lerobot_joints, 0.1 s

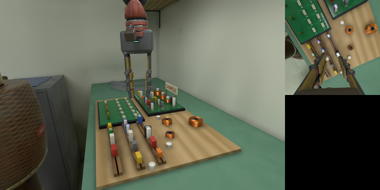R joints 13 19 24 94 1 43 -85, 585 -129 184, 0 1 -100, 95 -31 0, 38. Torso joints 263. Camera 511 -604 325, 16 94 -31, 98 -18 -4
{"j1.pos": 13.4, "j2.pos": 18.8, "j3.pos": 24.3, "j4.pos": 94.4, "j5.pos": 0.6, "j6.pos": 42.5, "j7.pos": -85.5, "grip.pos": 29, "t1.pos": 262.8}

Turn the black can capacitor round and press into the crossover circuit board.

{"j1.pos": 14.6, "j2.pos": 23.1, "j3.pos": 25.1, "j4.pos": 91.3, "j5.pos": -0.2, "j6.pos": 40.3, "j7.pos": -102.7, "grip.pos": 29, "t1.pos": 262.8}
